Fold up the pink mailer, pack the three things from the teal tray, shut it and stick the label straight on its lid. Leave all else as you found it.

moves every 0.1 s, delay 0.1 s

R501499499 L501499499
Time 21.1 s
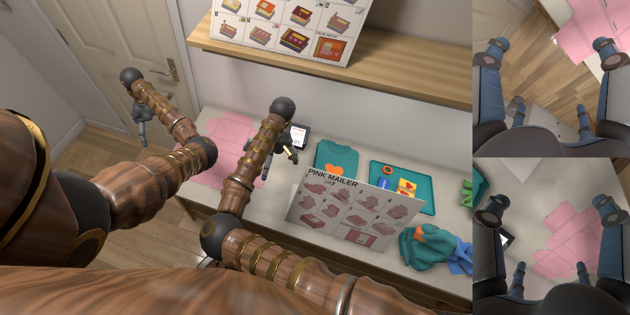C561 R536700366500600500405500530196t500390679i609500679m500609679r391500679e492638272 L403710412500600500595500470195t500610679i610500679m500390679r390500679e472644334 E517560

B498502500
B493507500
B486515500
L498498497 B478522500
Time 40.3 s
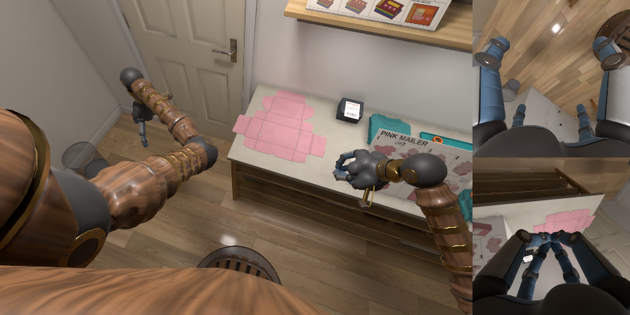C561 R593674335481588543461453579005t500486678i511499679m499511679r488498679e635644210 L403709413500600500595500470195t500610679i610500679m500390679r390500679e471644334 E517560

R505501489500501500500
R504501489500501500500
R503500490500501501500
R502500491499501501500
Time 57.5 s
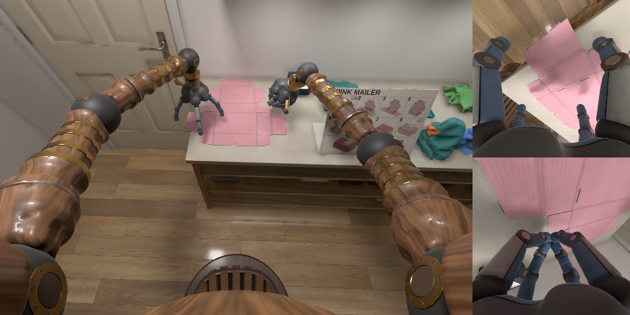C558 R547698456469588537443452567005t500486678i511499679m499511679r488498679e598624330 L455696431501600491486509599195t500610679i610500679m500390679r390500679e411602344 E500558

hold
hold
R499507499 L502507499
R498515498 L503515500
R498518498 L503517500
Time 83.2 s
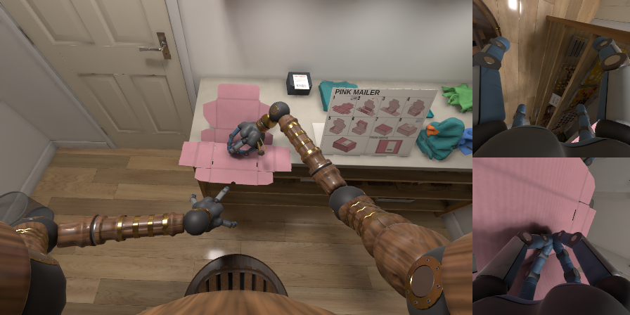C558 R496709391434574487435452559001t500492675i511501679m502513680r491504677e584655305 L475735329509590543416484552195t500610679i610500679m500390679r390500679e370644279 E500558

Rr530496479 L501487515501501501500
Rm498465475 L500479504
Ri467498477 L501475499502499502500
Rt500516490 L501475499502498502500r497501499e502501500
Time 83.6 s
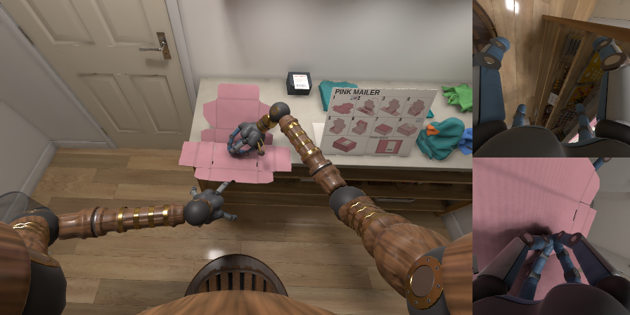C558 R496710391434574487435452559000t500494675i511502678m502513680r492505677e584655305 L475728334508590543417482553195t500610679i610500679m500390679r393499680e370642283 E500558

Rm498464475 L502476502502498502500r495501498e502502500
Rr530495479 L502476505502499502500r493502497e503501503
Rt500516490i466498476 L502478508503498502500r492502497
L502480510503498502500r491503496
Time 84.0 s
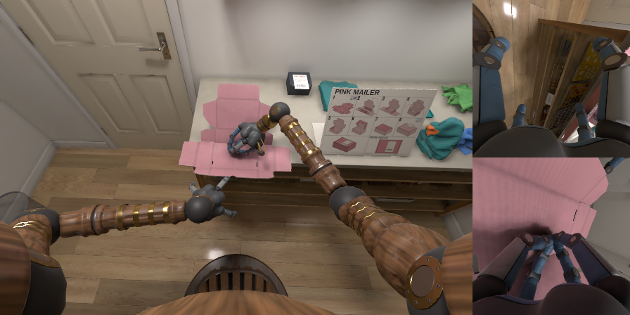C558 R496710391434574487435452559000t500495675i510502679m502513680r492505677e584655305 L475719335504589545417478551195t500610679i610500679m500390679r395499681e371643284 E500558

L502482512503498502500r491503496
L502485515503498502500
L502488517502498502500r490503496
L502490518502498502500r488503496
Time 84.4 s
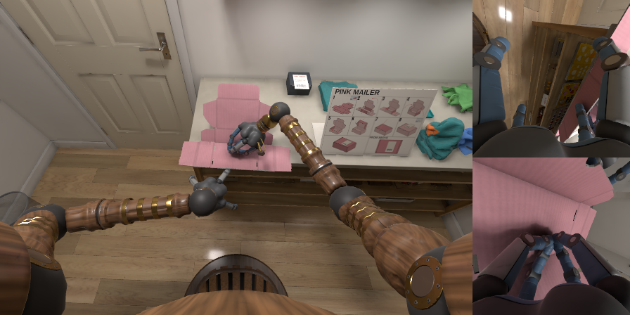C558 R496710391434574487435452559000t500495675i510502679m502513680r492505678e584655305 L476712341500588548417473549195t500610679i610500679m500390679r395499680e374644287 E500558

L502493519503498501500r487504495
L502496519r486504495e506503503
L501499517502499500500r487504495e505503502
L501501516e505502503
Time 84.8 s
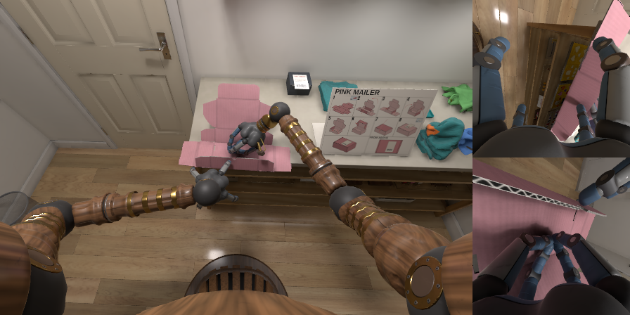C558 R496710392434574487435452559000t500495675i510502679m502513680r492505678e584655305 L476710349498587550417471547195t500610679i610500679m500390679r389500679e377644291 E500558

L501503514e505501503
L500504513e504501503
L500505512r496502498e504502503
L500505510r499501499e504502502
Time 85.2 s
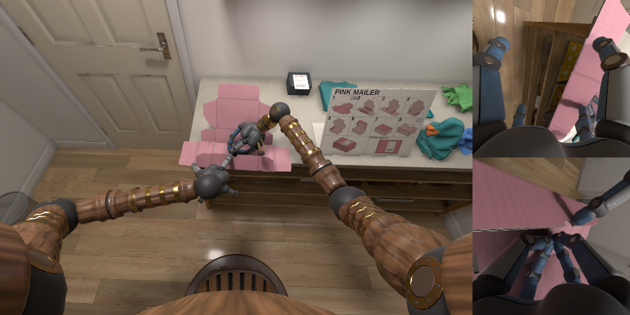C558 R496710391434574487435452559000t500495675i510502679m502513680r492505678e584655305 L477711355497586551417470546195t500610679i610500679m500390679r383502676e378645292 E500558

R499506498500500499500 L501503506r502501500
L500501502r503501501
Lr503500501
Lr504500502
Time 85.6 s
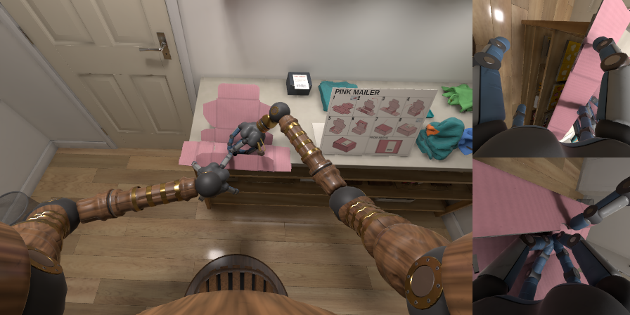C558 R496710392434574487435452559000t500495675i510502679m502513680r492505678e584655305 L477712357498586551417470546195t500610679i610500679m500390679r385501676e379645292 E500558

L499500499t500497500i497500500m500503500r508500502
L499498492t500491500i492500500m500508500r514499503
L499496484t500489500i488500500m500511500r517499502
L499495479t500490500i489500500m500511500r515499502
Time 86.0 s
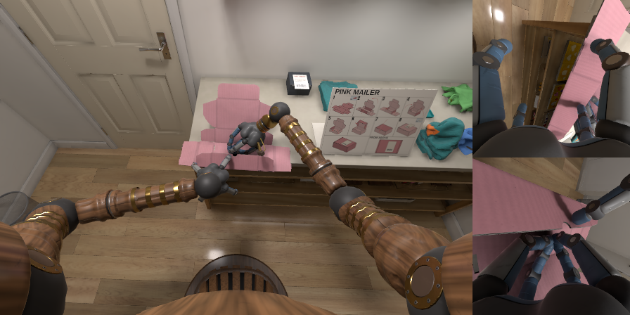C558 R496710391434574487435452559000t500495675i510502679m502513680r492505678e584655305 L477711355498586551416470546187t500603679i603500679m500397679r393501678e378645292 E500558

L498496477t500493500i489500500m500511500r513500501
L498499475t500495500i489500500m500511500r512500501
L497502473t500495500i489500500m500511500r511500500
L493503470t500494500i489500500m500511500r510500500e492499489
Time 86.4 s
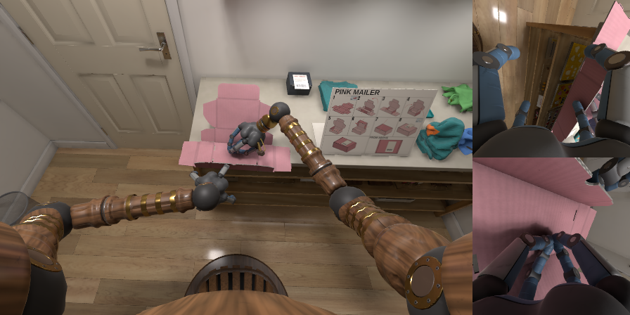C558 R496710391434574487435452559000t500495675i510502679m502513680r492505678e584655305 L476710344498586551416470546162t500593679i589500679m500411679r411500679e376644289 E500558

R499505497 L489502470t500493500i489500500m500511500r510500500e488497488
R500500496 L489501474t500492500i489500500m500511500r511500500e488495491
R501493495m498463474 L489500480t500491500i489500500m500511500r511500500e489494493
R502487495 L485496488t500491500i488500500m500511500r511500500e486489494
